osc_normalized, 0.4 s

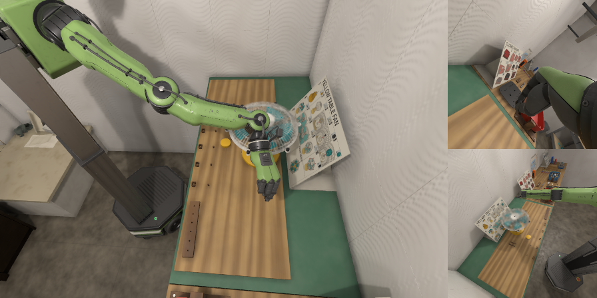R 169 -837 241, -38 -20 -90, -48 -79 38, 0, tips 16 36 124, 17 57 126, 6 45 63, -10 43 56. Base. Camera -119 -984 887, 41 45 -79, 67 -74 -7

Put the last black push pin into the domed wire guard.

[0.032, 0.051, 0.221, -0.031, -0.223, -0.356, 1.00, 0.000, 0.000, 0.000, 0.000, 0.000, 0.000, 0.000, 0.000, 0.000, 0.000, 0.000, 0.000, 0.000, 0.000, 0.000]
